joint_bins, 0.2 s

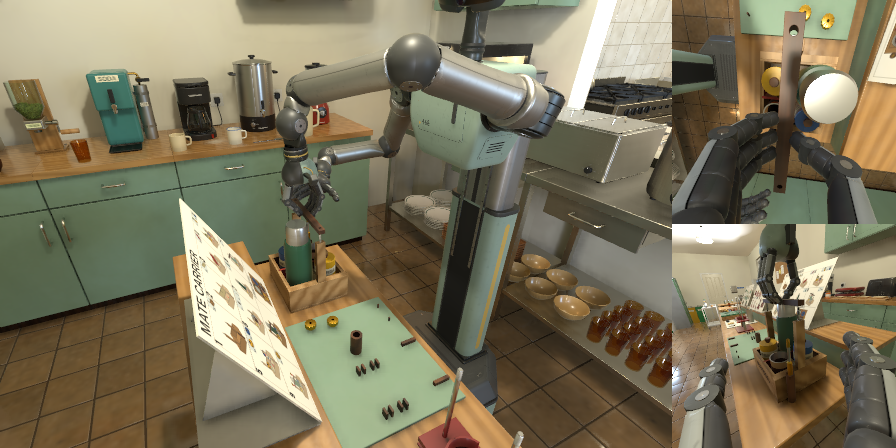R joints -21 36 13 111 -53 28 115, 448 -199 188, 50 87 -3, 87 -50 -1, 126, tips 0 -75 145, 23 74 147, 0 74 147, -23 74 147. L joints 111 1 -116 76 -71 32 -15, 549 -17 247, -9 0 -100, 100 0 -9, 11, tips 0 15 144, 23 -14 147, 0 -14 146, -23 -14 146. Torso joints 773. Base. Camera 851 810 682, -38 -79 -48, -90 43 0

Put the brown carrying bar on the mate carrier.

128 128 128 128 128 128 128 255 128 128 128 128 128 128 128 128 128 128 128 128 128 127 127 126 127 129 127 0 128 128 128 128 128 128 128 128 128 128 128 128 128 128 128 128
